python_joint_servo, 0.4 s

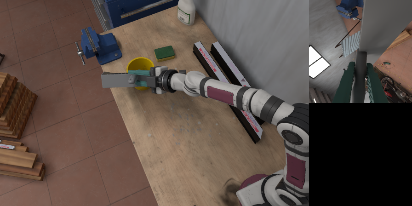R joints -23 19 103 -70 -18 21, 518 284 1210, 69 56 -45, -68 29 -68, 22. Camera 64 361 1907, 43 -13 -89, -40 -91 -5
arm.servo_j([-0.398, 0.334, 1.799, -1.217, -0.308, 0.367])
arm.gripper.move(0.022)

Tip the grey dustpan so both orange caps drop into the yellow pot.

arm.servo_j([-0.356, 0.375, 1.641, -1.762, -0.370, 1.025])
arm.gripper.move(0.000)
